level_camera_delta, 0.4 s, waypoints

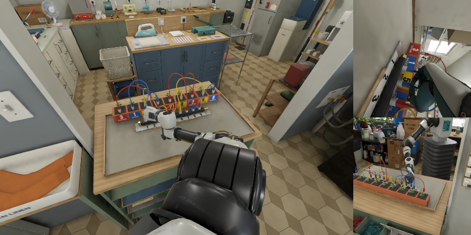R -151 623 661, -2 53 85, -100 -6 1, 0, tips 17 36 106, 19 54 108, 6 43 64, -10 41 58, -22 41 52. Base. Head -64 45. Camera 705, 0 71 71, 100 0 0

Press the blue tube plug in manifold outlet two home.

R504510502498502499500t503514492i504484489m500501498r500500500l500500499 B500500500
